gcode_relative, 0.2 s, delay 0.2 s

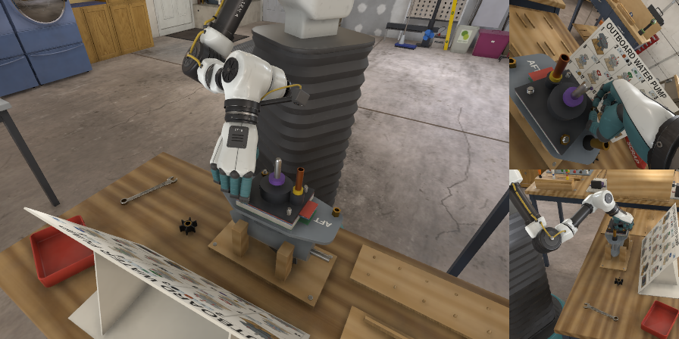R 430 -449 193, 0 0 -100, 83 -56 0, 1, tips 18 34 105, 20 58 107, 7 43 71, -10 40 63, -21 39 56. Base. Camera 797 -609 562, -71 35 -61, 44 90 1

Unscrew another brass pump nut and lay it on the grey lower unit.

G91 G1 X-0.2 Y0.7 Z0.0 A0.1 B-0.3 C-14.6 S7.1
M100 (thumb) -0.3 -5.2 1.8
M100 (index) -0.4 5.9 1.2
M100 (little) -0.2 -0.2 0.9
